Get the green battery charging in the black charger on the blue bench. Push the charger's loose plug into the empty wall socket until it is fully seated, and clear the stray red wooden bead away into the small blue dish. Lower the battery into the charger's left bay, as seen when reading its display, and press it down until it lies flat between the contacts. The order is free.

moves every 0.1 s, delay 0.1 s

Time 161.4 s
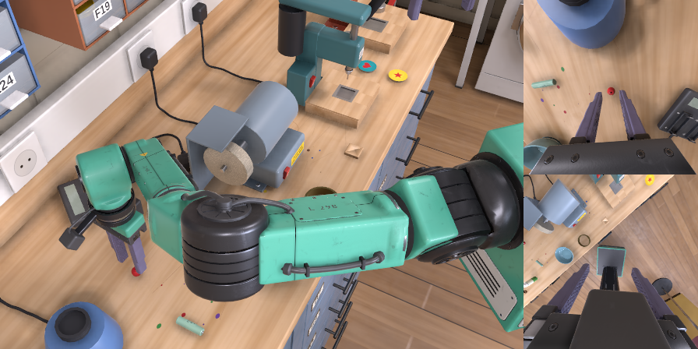C548 R567617436500600500596500529080e635577410 L443708382500600500417500555032e491621331

L501500499501500501491
L502505500
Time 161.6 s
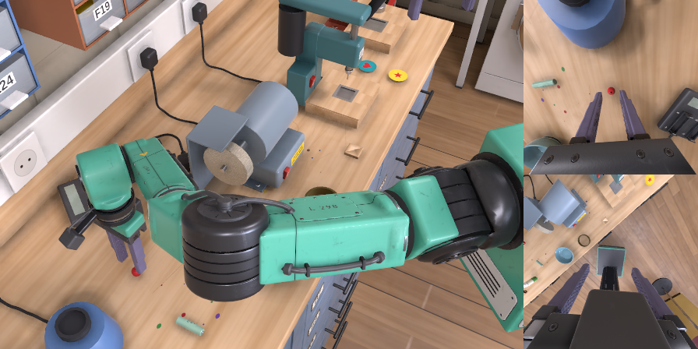C548 R567617436500600500596500529080e635577410 L443708382500600500417500555032e491621331

L503510500500500500500
L503514500
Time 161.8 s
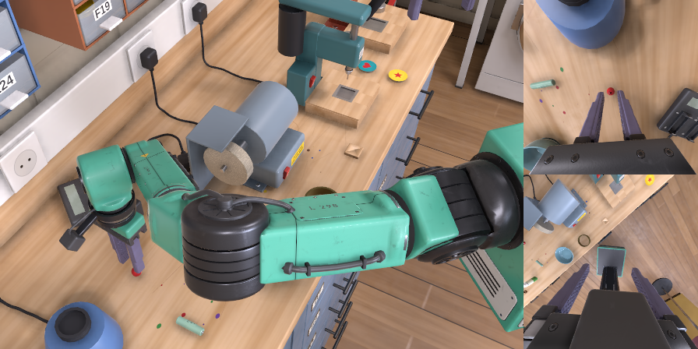C548 R567617436500600500596500529080e635577410 L443709382499600501417499555023e491621331

L502515501
L502511501
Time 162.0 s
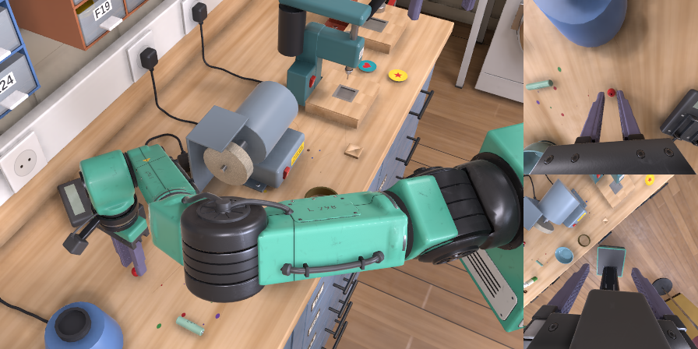C548 R567617436500600500596500529080e635577410 L444712382500600500417500555023e491622332

L502506500
hold
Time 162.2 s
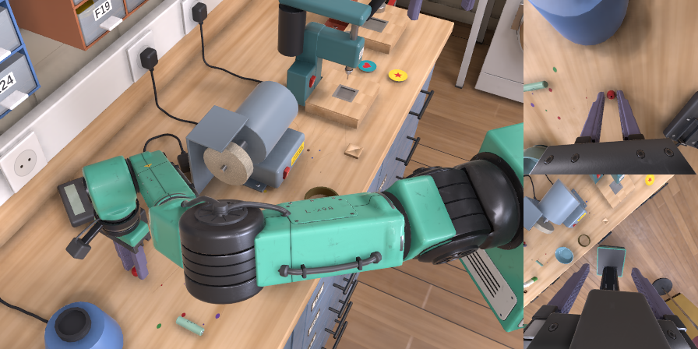C548 R567617436500600500596500529080e635577410 L444715383500600500417500555023e490624333

L501499499
hold
